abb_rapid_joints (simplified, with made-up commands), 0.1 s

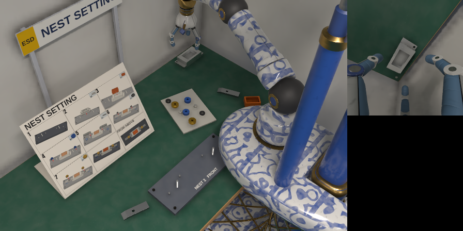R joints 20 65 0 48 0 67 -21, 658 -213 110, 1 0 -100, 100 3 1, 101, tips 0 -61 147, 50 29 147, -50 29 147. Torso joints 583. Base. Camera -270 852 1214, 45 -48 -75, -73 -68 0
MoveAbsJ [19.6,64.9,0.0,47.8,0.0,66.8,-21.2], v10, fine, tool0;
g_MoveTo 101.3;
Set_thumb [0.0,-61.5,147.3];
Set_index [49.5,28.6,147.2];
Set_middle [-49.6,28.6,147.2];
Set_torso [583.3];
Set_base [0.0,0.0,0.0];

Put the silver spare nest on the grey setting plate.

MoveAbsJ [19.9,70.2,0.0,39.2,0.0,69.7,-21.5], v400, fine, tool0;
g_MoveTo 94.2;
Set_thumb [0.0,-54.5,147.3];
Set_index [41.5,23.6,147.2];
Set_middle [-41.6,23.6,147.2];
Set_base [0.0,-0.1,0.0];
